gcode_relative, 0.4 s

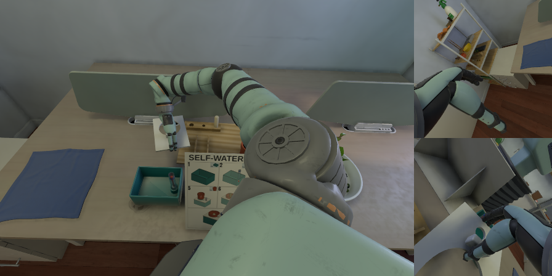R 432 -372 922, 0 6 -100, -77 64 4, 64, tips 13 1 106, 18 77 106, 3 78 105. L 385 410 1393, 0 0 -100, -100 0 0, 81, tips 13 10 103, 18 -89 104, 3 -90 105. Base. Head -54 48. Camera 56 -64 1482, 37 -54 -75, -81 -59 3

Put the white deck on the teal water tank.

T1 G91 G1 X-10.9 Y23.6 Z0.2 A-0.6 B-0.5 C16.1 S49.1
